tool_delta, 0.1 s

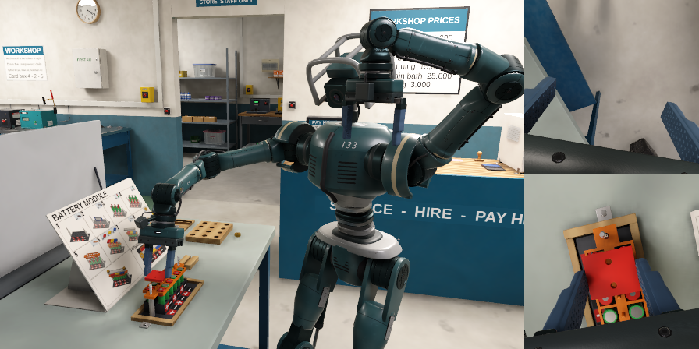R -276 502 962, -7 94 -32, -97 0 22, 50. L 235 116 844, 0 100 0, 68 0 -73, 110. Base. Camera 610, 0 23 97, 100 -1 0

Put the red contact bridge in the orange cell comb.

R501500507500500500490 L500499500 B500500500
